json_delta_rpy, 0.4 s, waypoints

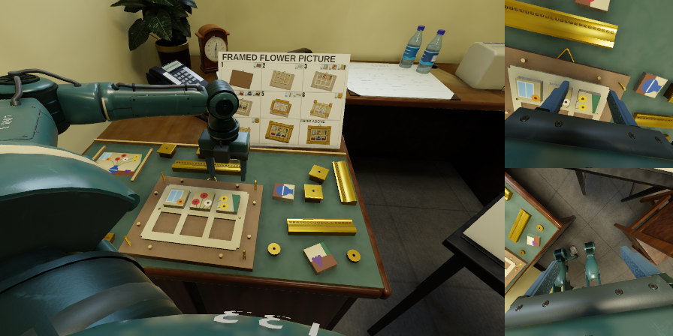R 373 -185 1047, 0 0 -100, 0 -100 0, 110. L 411 369 836, 0 0 -100, 50 -86 0, 70. Base. Head 37 43. Camera 95 50 1272, 58 44 -68, 61 -80 0

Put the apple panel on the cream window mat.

{"right": {"position": {"x": 0.2, "y": 0.2, "z": 0.3}}, "left": {"position": {"x": 119.6, "y": 100.6, "z": -9.5}, "rotation": {"roll": 0.3, "pitch": 0.3, "yaw": 1.2}}, "base": {"forward": -0.1, "left": 0.1, "turn_left": 0.0}, "head": {"pan": -0.1, "tilt": 0.0}}
